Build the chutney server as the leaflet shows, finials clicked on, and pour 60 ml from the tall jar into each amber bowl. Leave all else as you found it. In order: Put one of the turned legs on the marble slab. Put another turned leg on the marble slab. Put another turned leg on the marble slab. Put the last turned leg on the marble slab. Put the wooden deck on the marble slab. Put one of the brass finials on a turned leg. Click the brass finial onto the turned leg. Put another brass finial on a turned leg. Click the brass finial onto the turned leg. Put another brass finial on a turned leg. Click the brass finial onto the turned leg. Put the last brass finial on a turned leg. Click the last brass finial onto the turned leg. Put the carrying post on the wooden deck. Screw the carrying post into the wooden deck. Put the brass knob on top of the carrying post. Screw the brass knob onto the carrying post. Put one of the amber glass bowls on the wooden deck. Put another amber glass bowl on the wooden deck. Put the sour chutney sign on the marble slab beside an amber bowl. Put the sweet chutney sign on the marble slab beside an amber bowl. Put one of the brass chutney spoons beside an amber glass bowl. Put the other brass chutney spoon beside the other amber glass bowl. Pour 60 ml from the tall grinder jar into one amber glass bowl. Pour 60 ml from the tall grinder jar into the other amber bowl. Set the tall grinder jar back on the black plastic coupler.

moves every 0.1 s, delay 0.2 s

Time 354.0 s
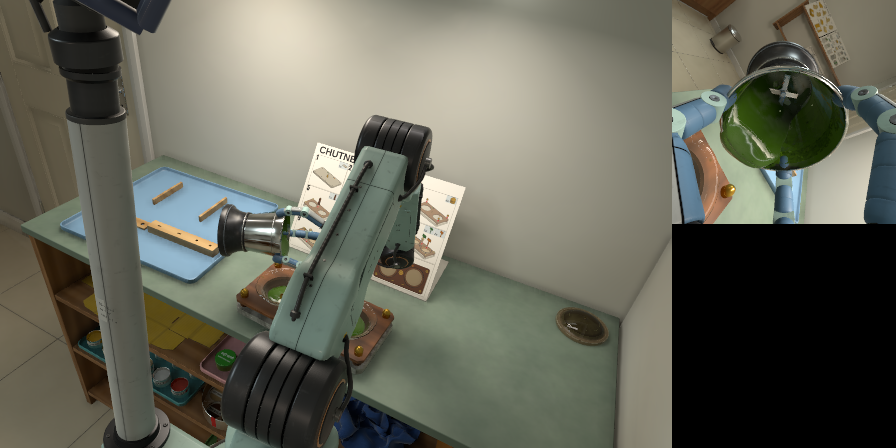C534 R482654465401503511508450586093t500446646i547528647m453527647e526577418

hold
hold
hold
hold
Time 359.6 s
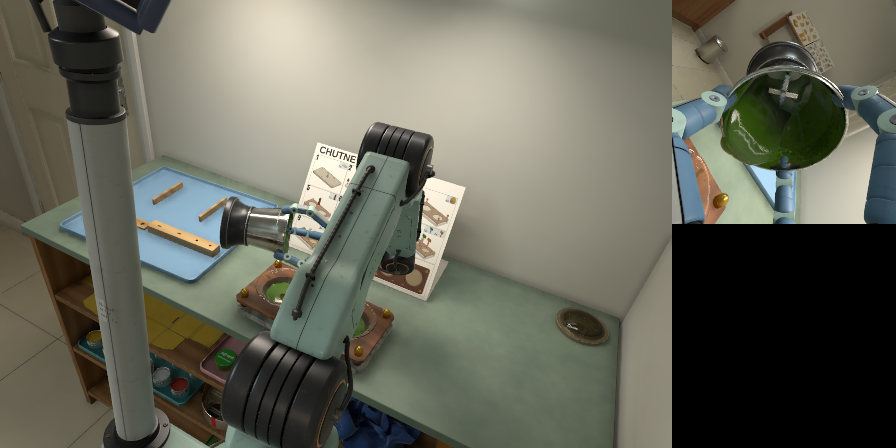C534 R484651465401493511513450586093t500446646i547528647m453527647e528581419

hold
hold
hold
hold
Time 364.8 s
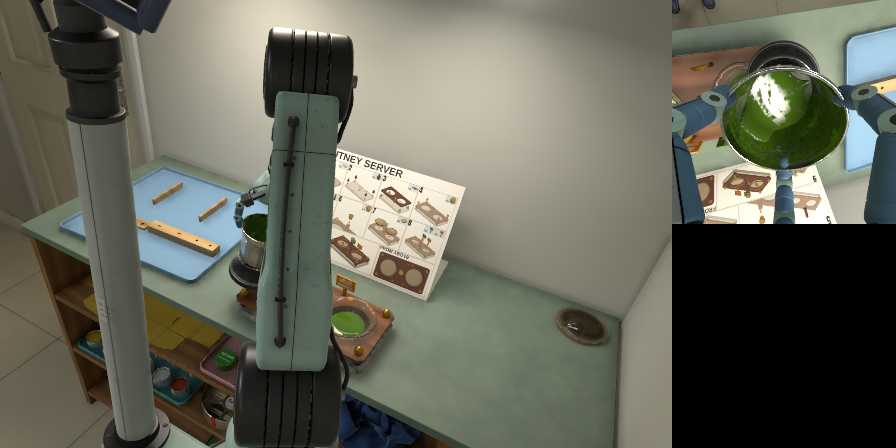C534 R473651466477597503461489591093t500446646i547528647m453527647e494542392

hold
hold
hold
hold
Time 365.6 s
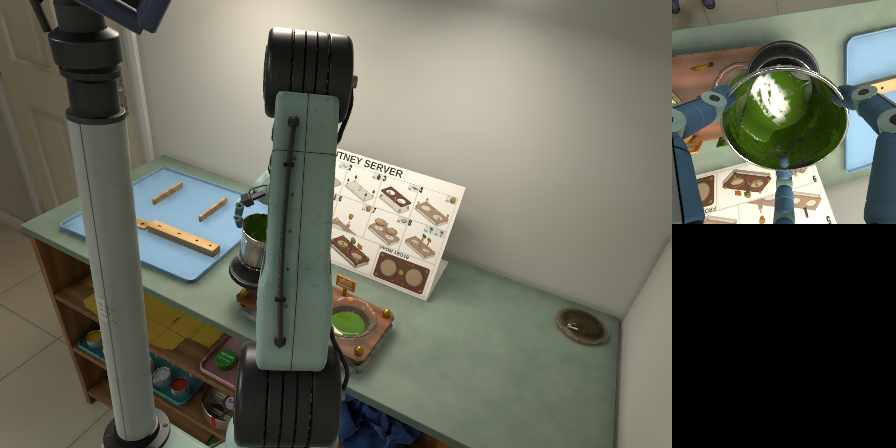C534 R473651466477597503461489591093t500446646i547528647m453527647e494542392

hold
hold
hold
hold
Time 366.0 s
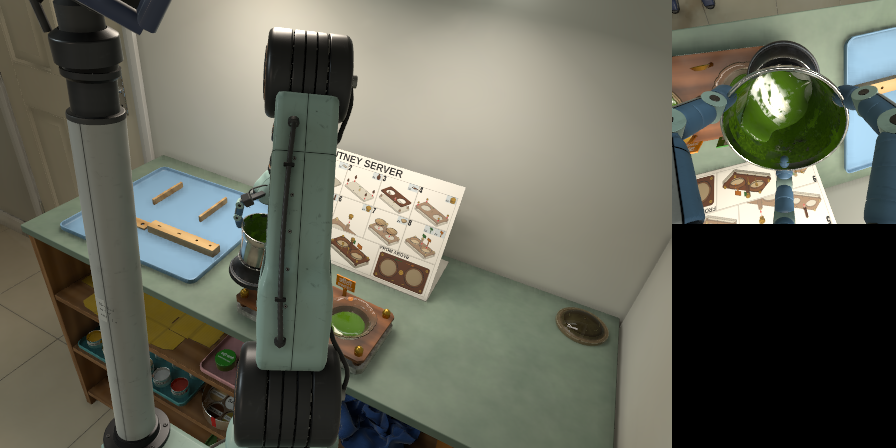C534 R473651466477597503461489591093t500446646i547528647m453527647e494542392

hold
hold
hold
R501491500500501500500
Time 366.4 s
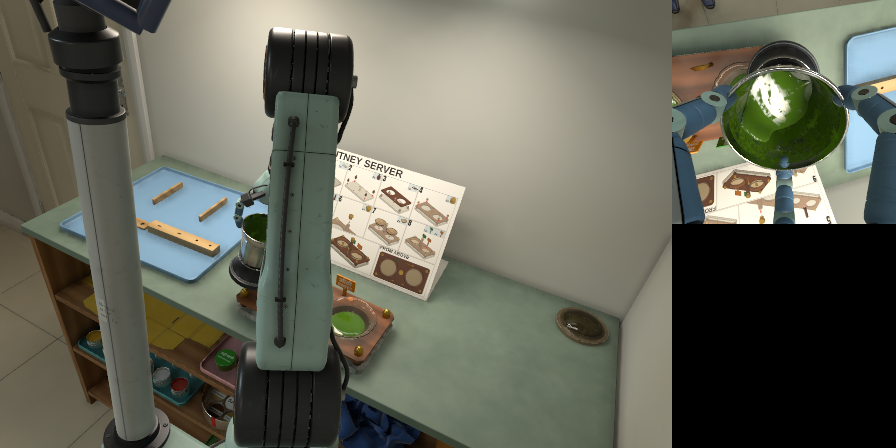C534 R473651466477597503461489591093t500446646i547528647m453527647e494542392

R502482500
R506472498500501499500
R512466497500502499500
R521463495500504499500
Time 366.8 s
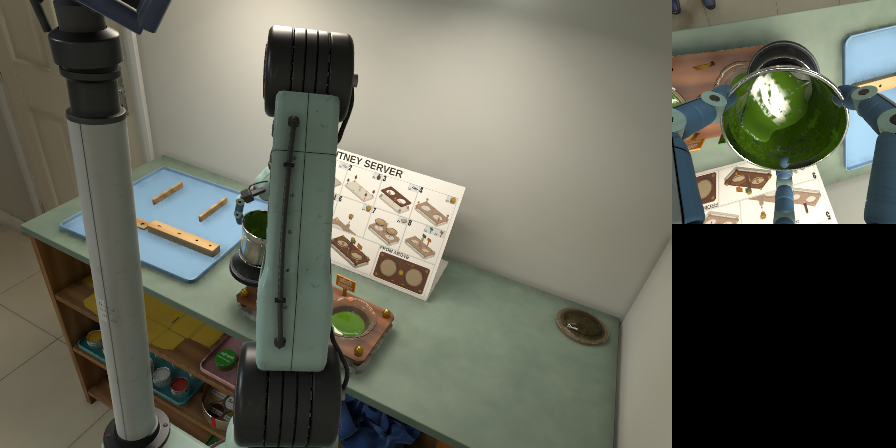C534 R474645466478598503462489592093t500446646i547528647m453528647e494540389

R529464493500505499500
R536468492499505499500
R541474491499505499500
R544481490500506498500
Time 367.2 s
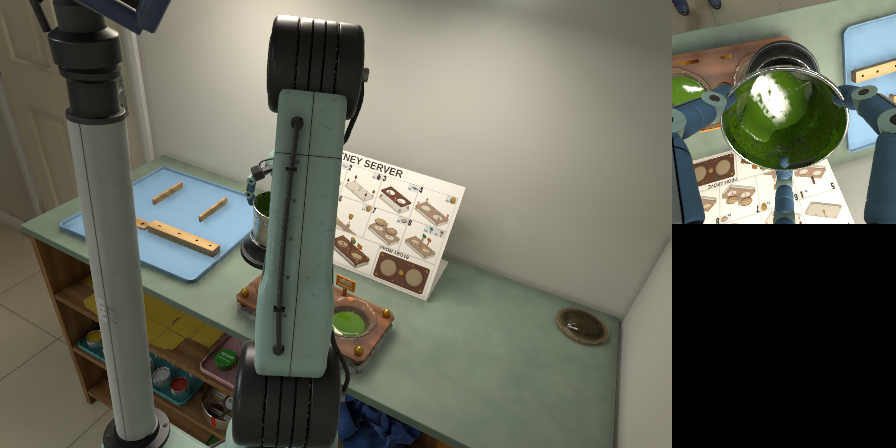C534 R486630463480598504468490594093t500446646i547528647m453528647e498536380

R545485490500506498500
R546489490499506498500
R547492490499506498500
R547495490499506498500
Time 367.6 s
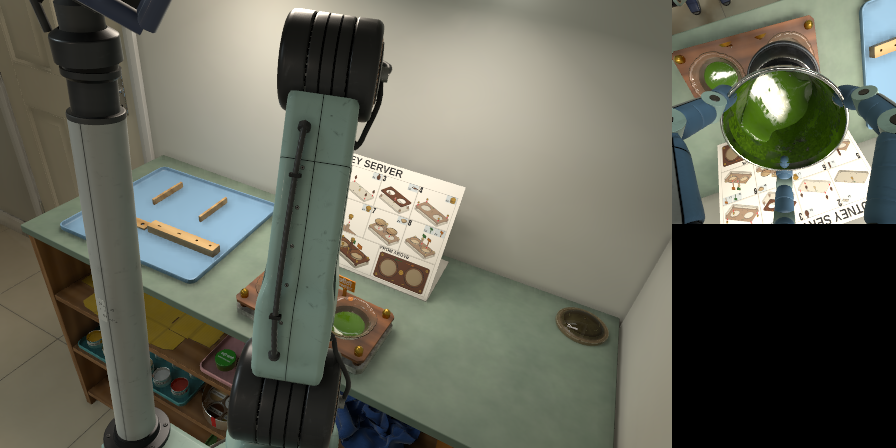C534 R502624459482598505475490596093t500446646i547528647m453528647e502534374

R548497489499506498500i457476486
R548498489499506498500
R548500489500506498500
R547502489499506498500
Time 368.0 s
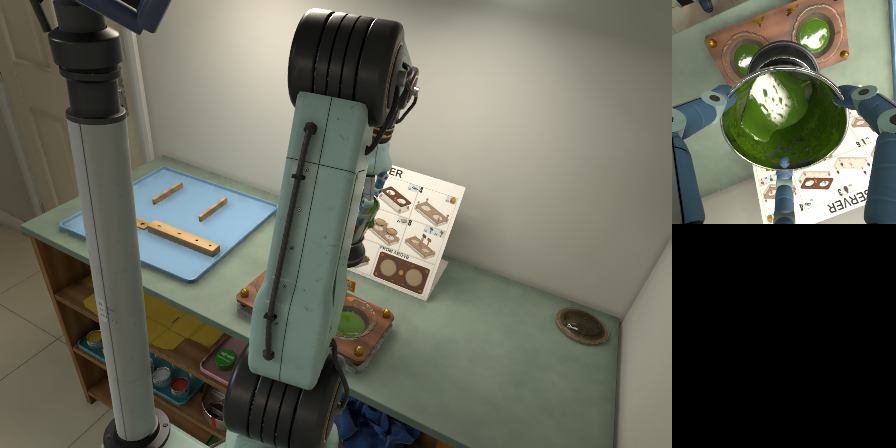C534 R523623454485599505484492598093t500446646i547529647m453528647e506533372

R547503489499506497500
R546504490499506497500
R547505490499506498500
R546507489499506498500
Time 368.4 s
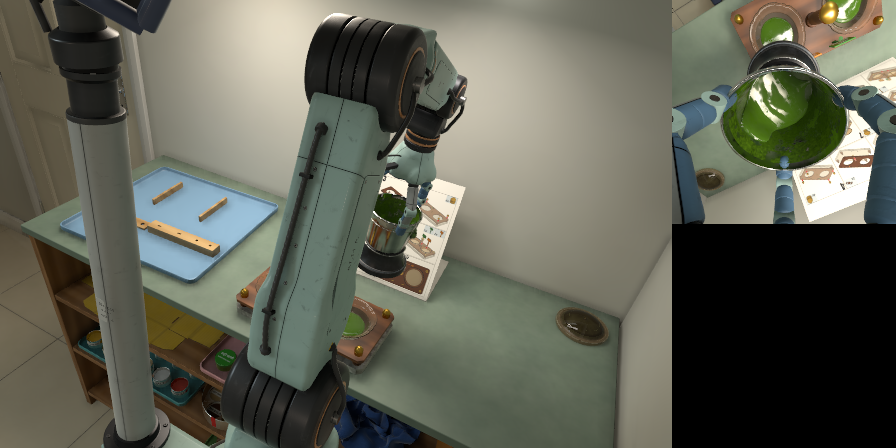C534 R546624448489599506494494600093t500446646i547529647m453527647e512535373

R547508489499506498500
R546509490499506498500
R546509490499506498500
R546510490499506498500
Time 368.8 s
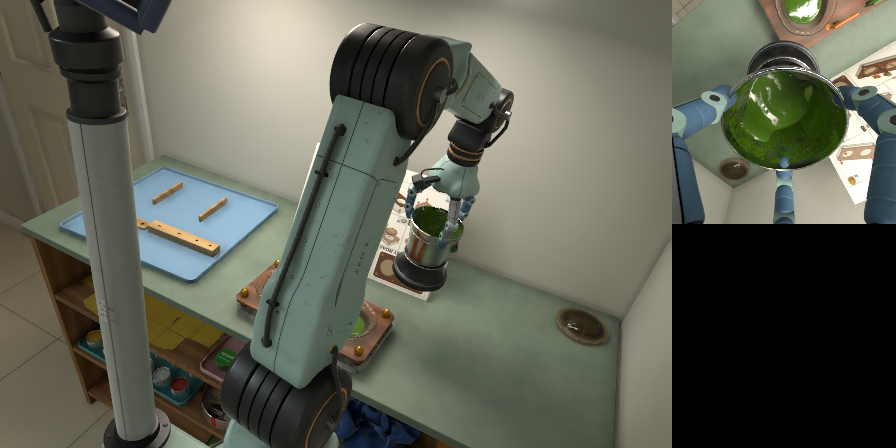C534 R566628443491599505503495600093t500446646i547529647m453527647e520538376

R546512489499506498500
R545513490499506498500
R545513490499506498500
R545514490499506497500
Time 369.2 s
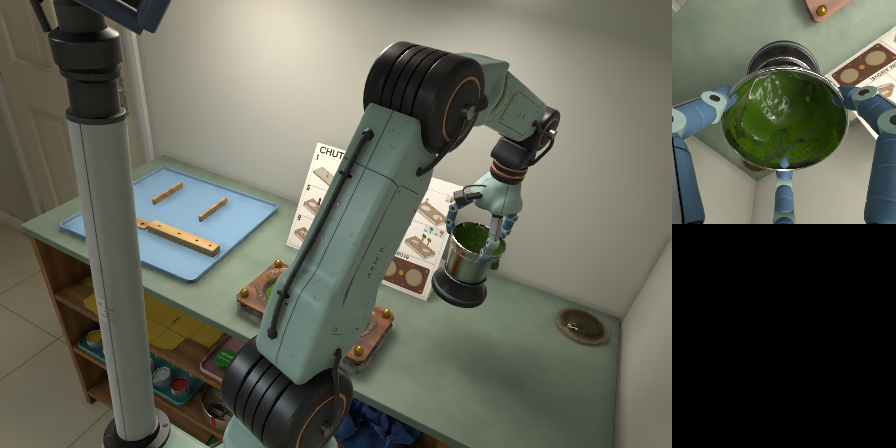C534 R586634438493600504512497599093t500446646i547529647m453527647e530543380

R544516490499506497500
R544518490499506498500
R543519490499506498500
R542520491499506498500
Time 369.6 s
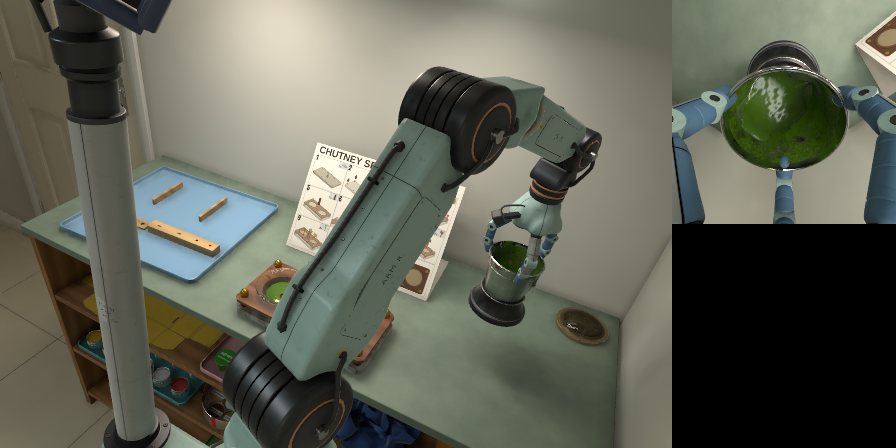C534 R606641433496600503520498598093t500446646i547529647m453527647e542552382

R541521491499506498500
R540524491499506498500
R537527492499506498500
R534531492499505498500
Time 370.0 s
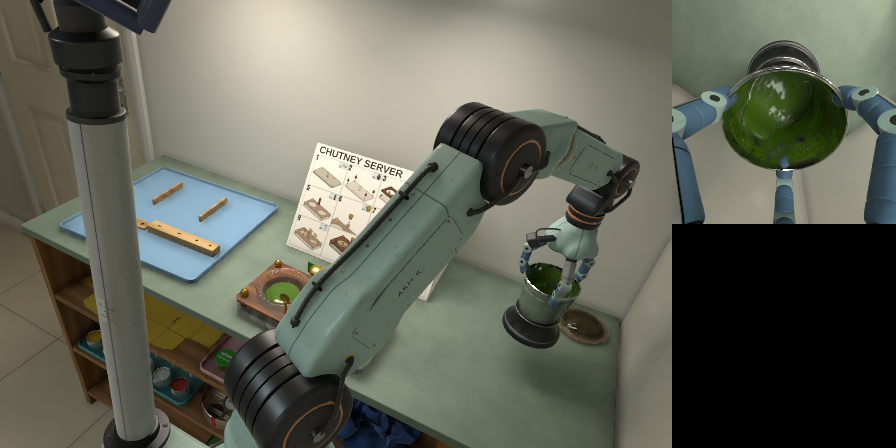C534 R622649429498600501528499596093t500446646i547529647m453527647e554563384

R528532494500503499500
R519530496500502499500i458475486
R509525498
R503518500500501499500
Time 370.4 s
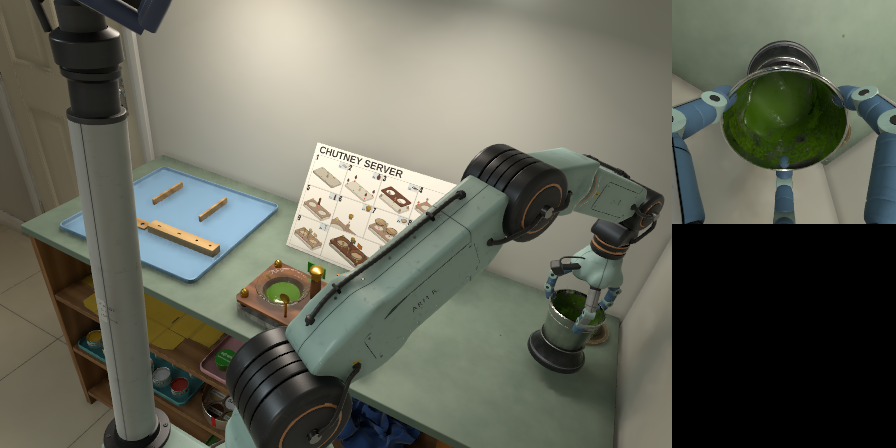C534 R635663425499600500534500594093t500446646i547529647m453527647e564577386

R500513500
R500506500
hold
hold
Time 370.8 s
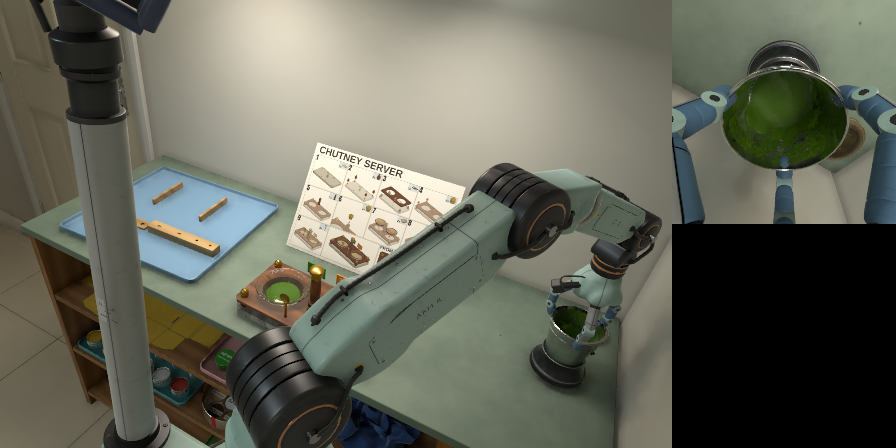C534 R637672425500600500535500594093t500446646i547529647m453528647e565580386

R499498500
hold
hold
hold
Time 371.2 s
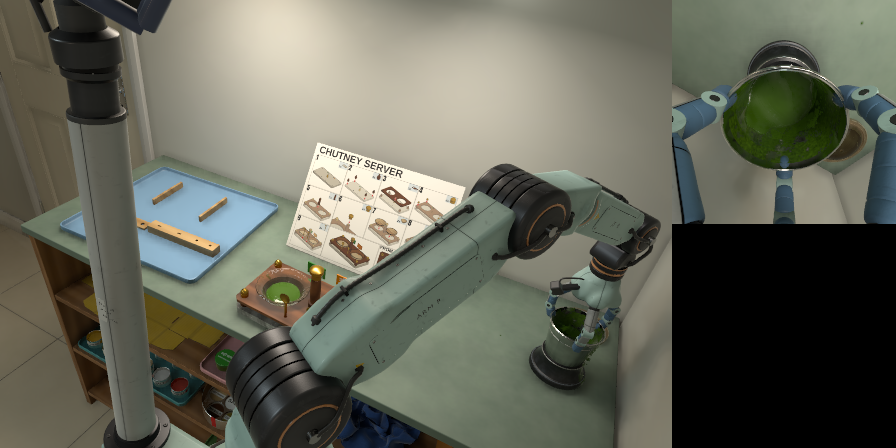C534 R637672425500600500535500594093t500446646i547529647m453528647e565579386

hold
hold
hold
hold
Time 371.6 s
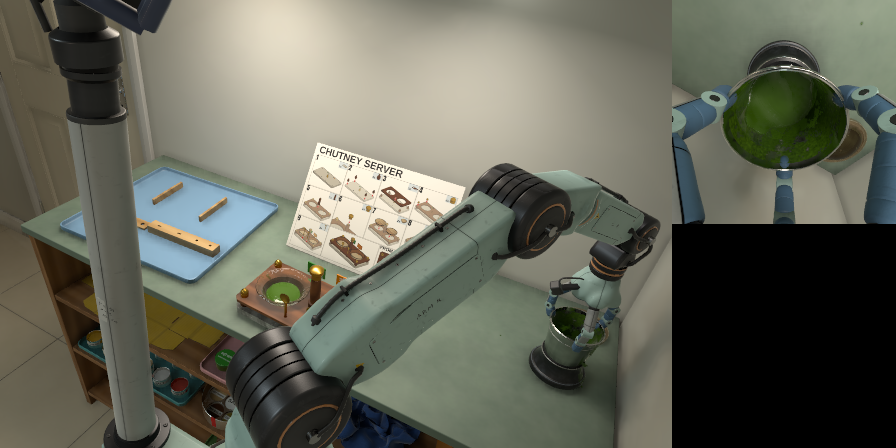C534 R637672425500600500535500594093t500446646i547529647m453528647e565579386

hold
hold
hold
hold
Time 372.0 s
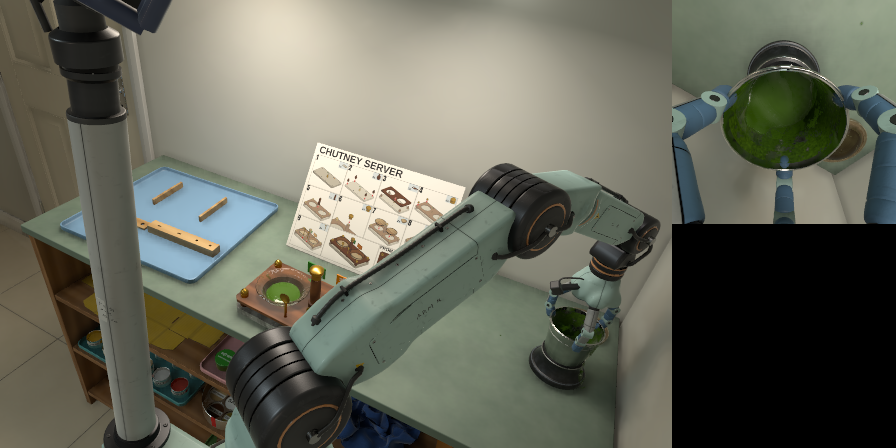C534 R637672425500600500535500594093t500446646i547529647m453528647e565579386

hold
hold
hold
hold
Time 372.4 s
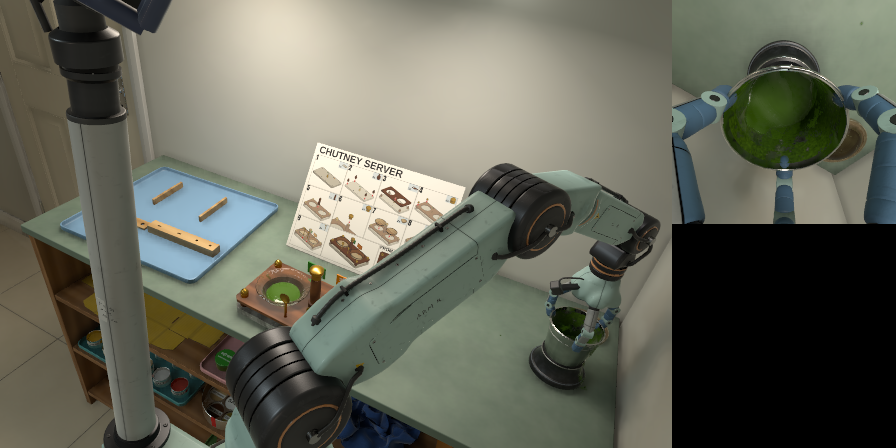C534 R637672425500600500535500594093t500446646i547529647m453528647e565579386

hold
hold
hold
hold
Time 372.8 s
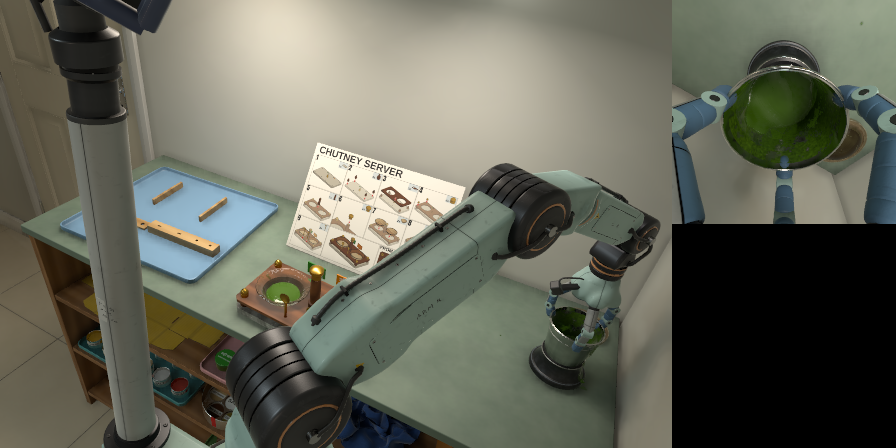C534 R637672425500600500535500594093t500446646i547529647m453528647e565579386

hold
hold
R500501500
R500503500
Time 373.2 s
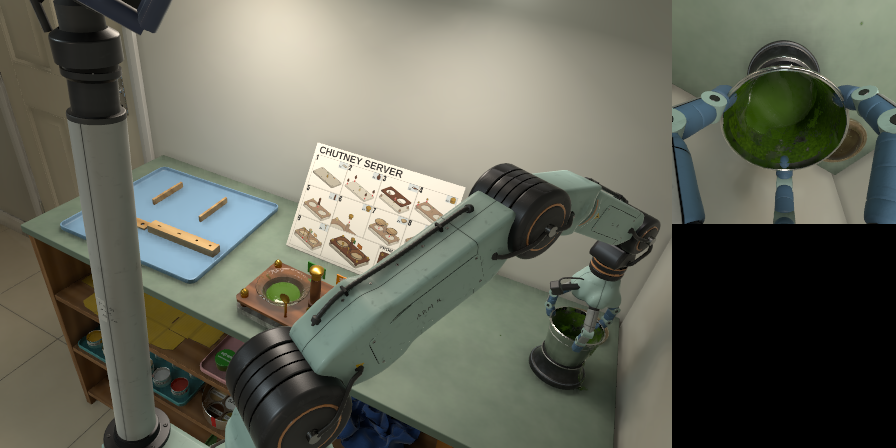C534 R637672425500600500535500594093t500446646i547529647m453528647e565579386

R500504500
R500504500
R500498500
R500498500
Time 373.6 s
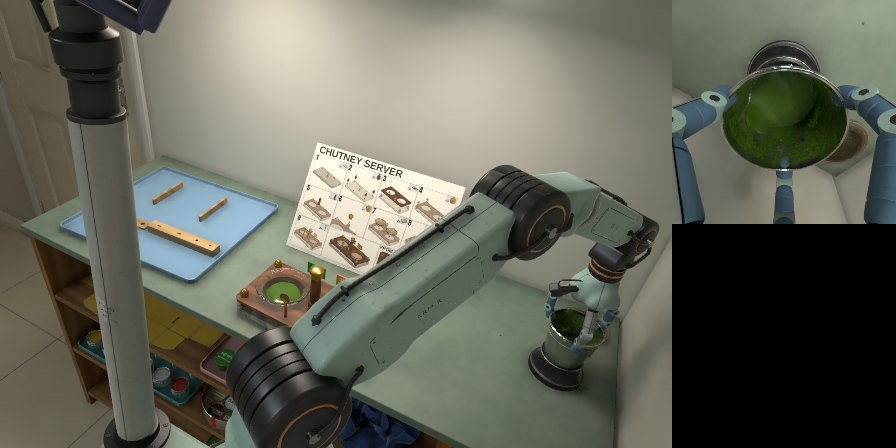C534 R637673425500600500535500594093t500446646i547528647m453527647e565580386

Rm542475486
hold
hold
hold
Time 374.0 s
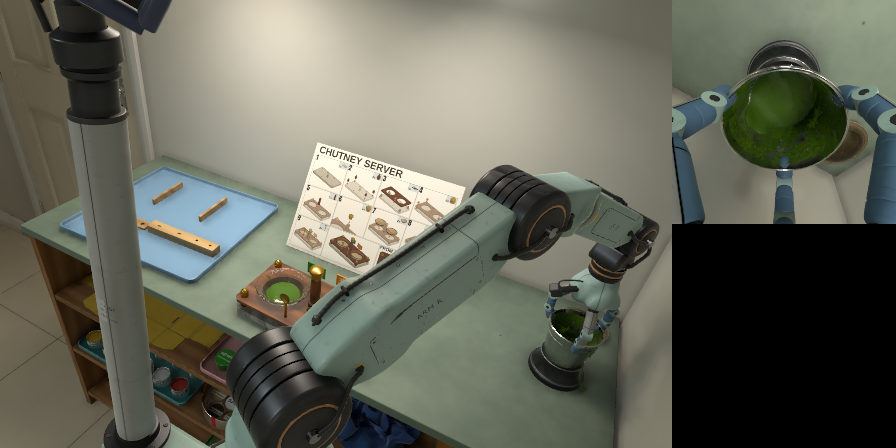C534 R637673425500600500535500594093t500446646i547529647m453527647e565580386

hold
R500500500t500518498i475485496m525486496
Rt500502500i497499500m503499500
Rt500498500i502501500m498501500
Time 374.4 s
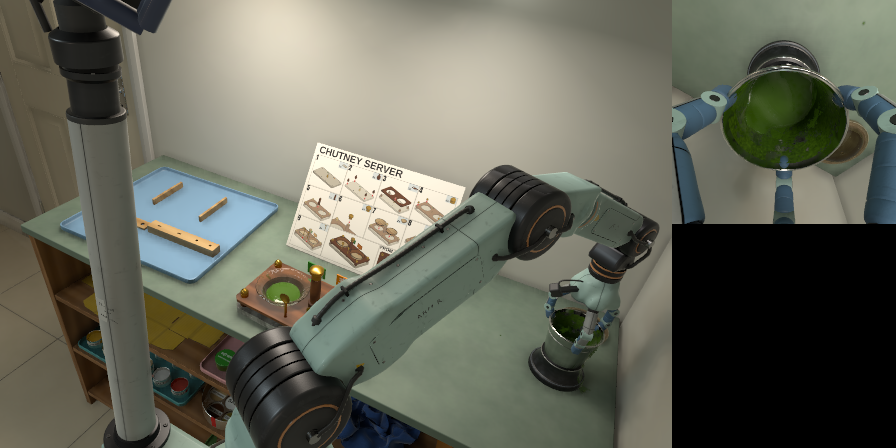C534 R637673425500600500535500594093t500446646i547529647m453527647e565580386

Rt500497500i503502500m497502500
Rt500492500i507504500m493504500
Rt500482500i516508500m484509500
Rt500484500i512506500m488507500
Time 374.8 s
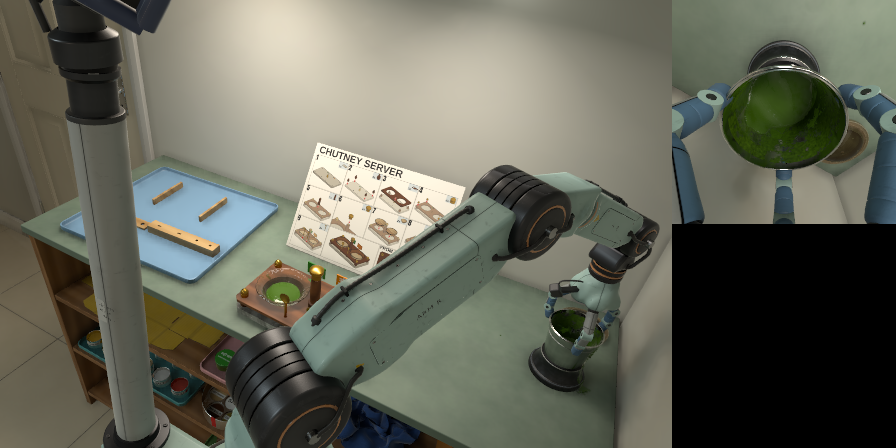C534 R637673425500600500535500594102t500441646i551531647m449529647e565580386

Rt500492500
hold
Rt500502500
hold
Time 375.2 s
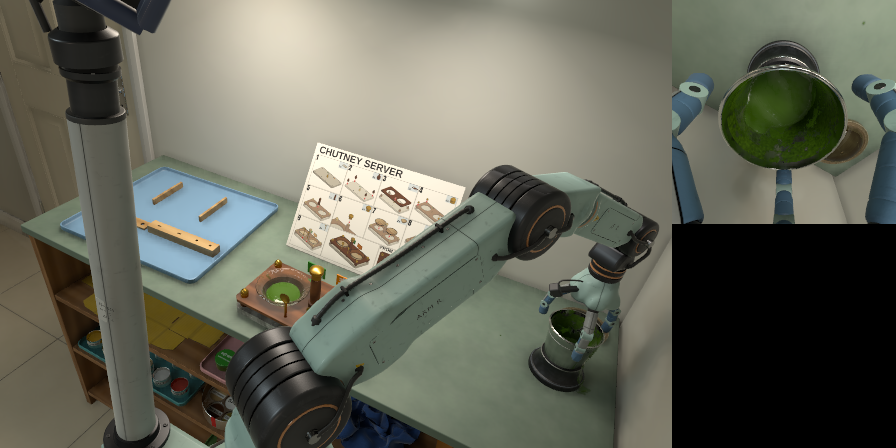C534 R637673425500600500535500594129t500427647i562536647m438536647e565580386

hold
R500497500
R500492500
R500487500
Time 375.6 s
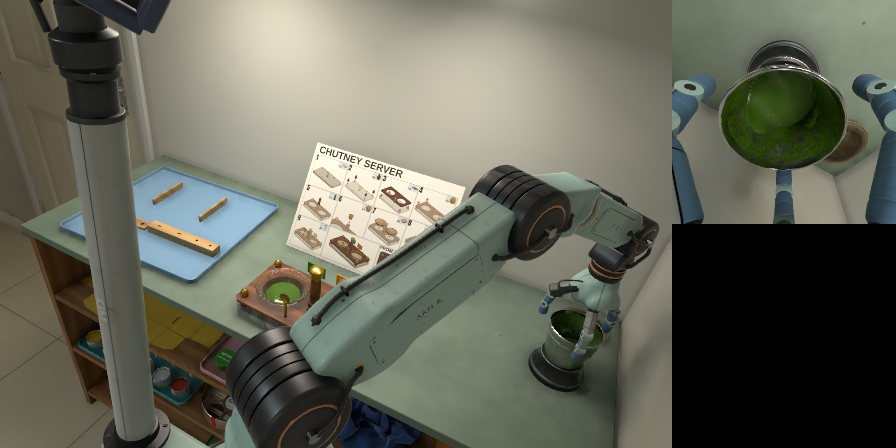C534 R637673425500600500535500594128t500428647i562537647m438536647e565580386

R500485500
R499481499
R496476497
R489471493
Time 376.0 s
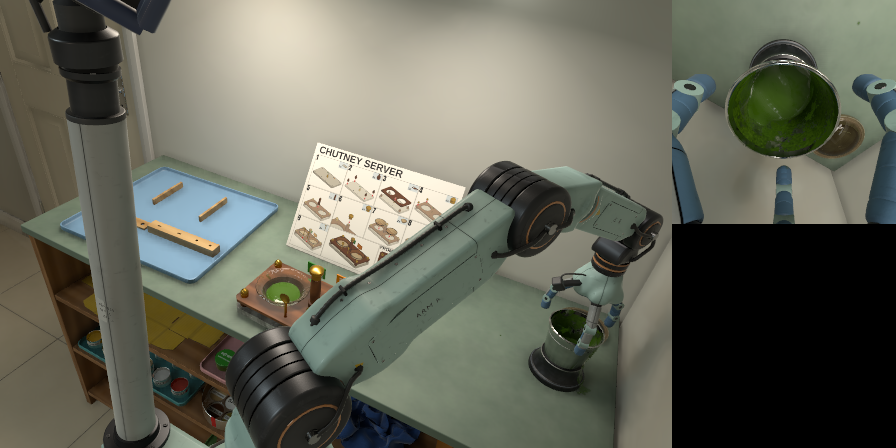C534 R637666425500600500535500594128t500428647i562537647m438536647e564577386

R480468488
R473470483
R470478481
R472487483
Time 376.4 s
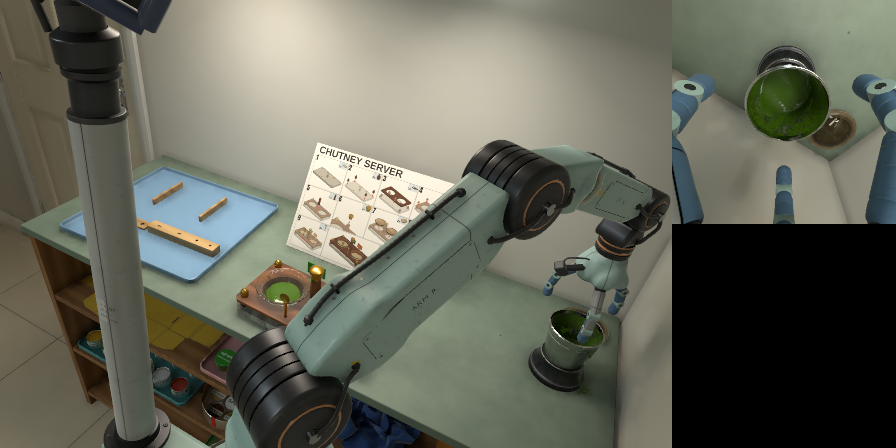C534 R629653420500600500535500594128t500428647i562537647m438536647e556563381

R480496488
R489501493
hold
hold
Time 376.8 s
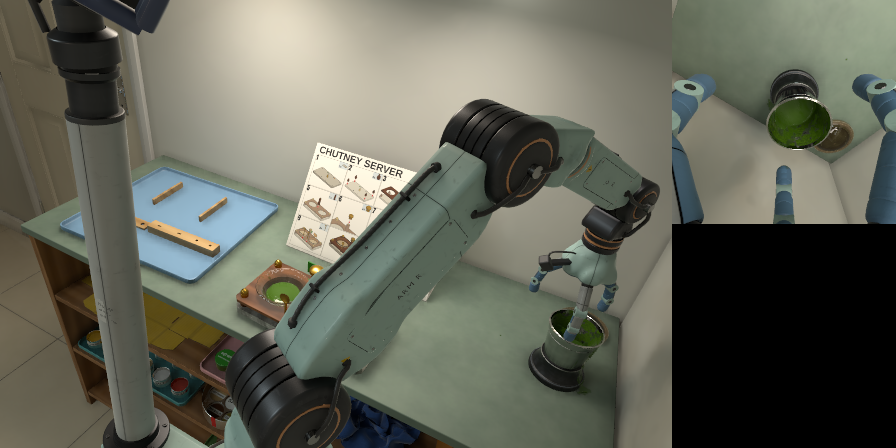C534 R620650415500600500535500594128t500428647i562537647m438536647e549554377

hold
hold
hold
hold
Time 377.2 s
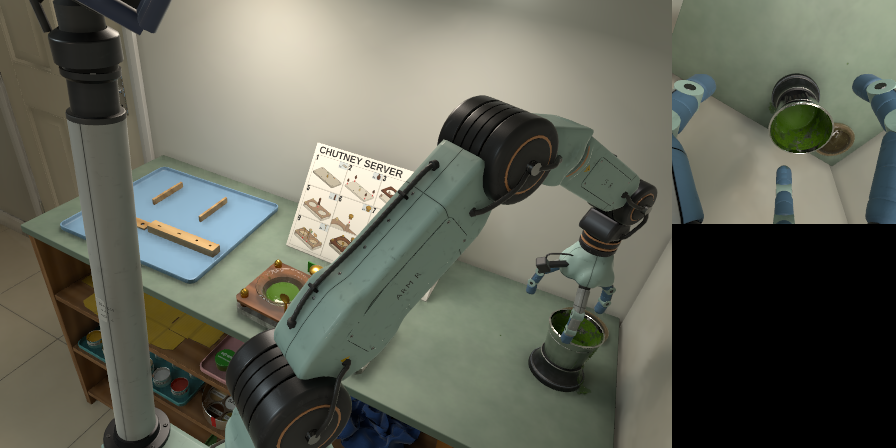C534 R620650415500600500535500594128t500428647i562537647m438536647e549554377

hold
hold
hold
hold
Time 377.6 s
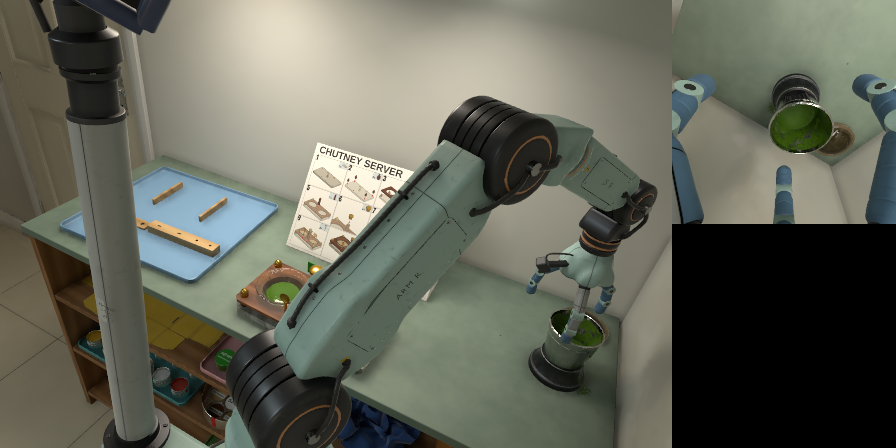C534 R620650415500600500535500594128t500428647i562537647m438536647e549554377

hold
hold
hold
hold
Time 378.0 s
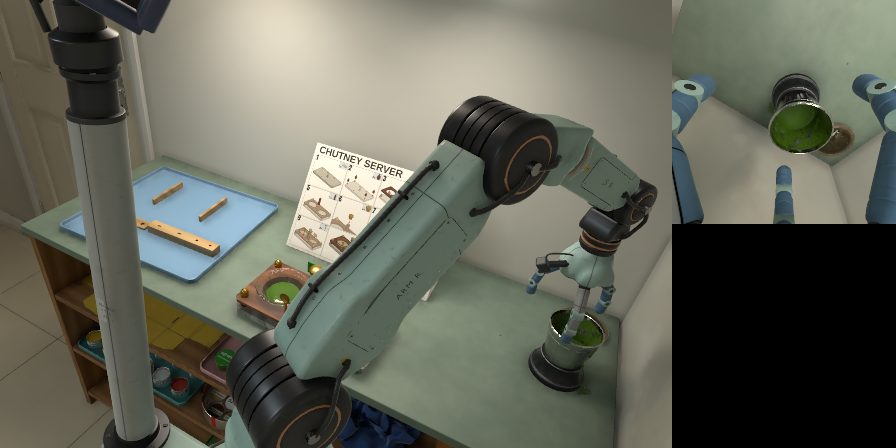C534 R620650415500600500535500594128t500428647i562537647m438536647e549554377

hold
hold
hold
hold
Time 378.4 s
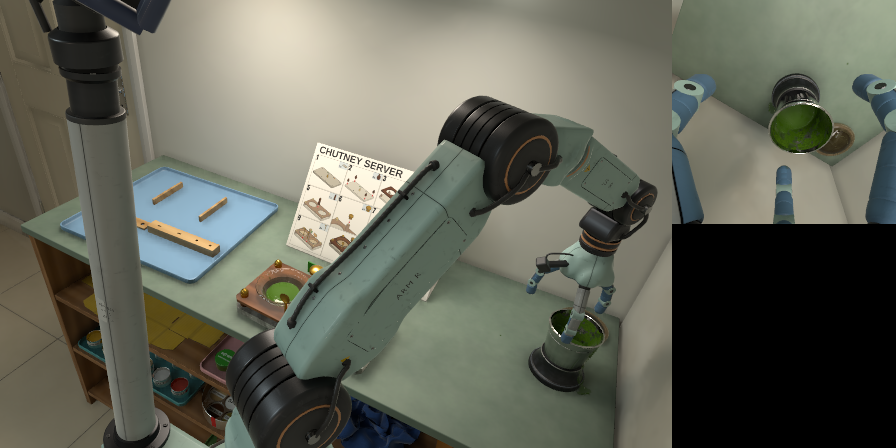C534 R620650415500600500535500594128t500428647i562537647m438536647e549554377

hold
hold
hold
hold
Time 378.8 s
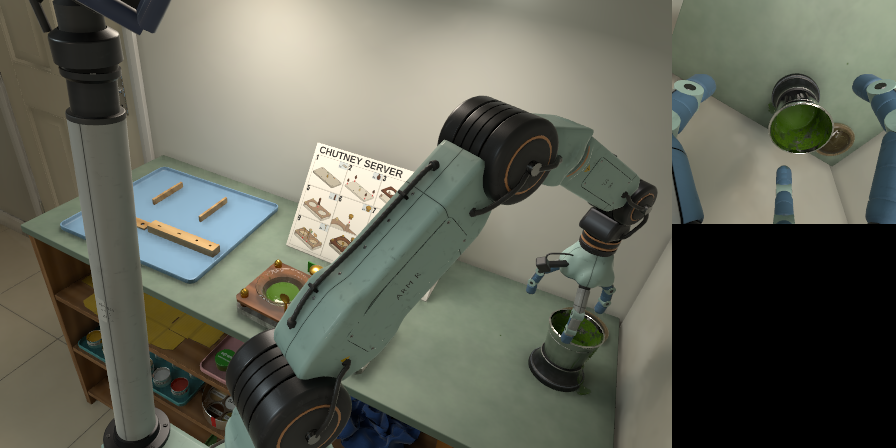C534 R620650415500600500535500594128t500428647i562537647m438536647e549554377

hold
hold
hold
hold
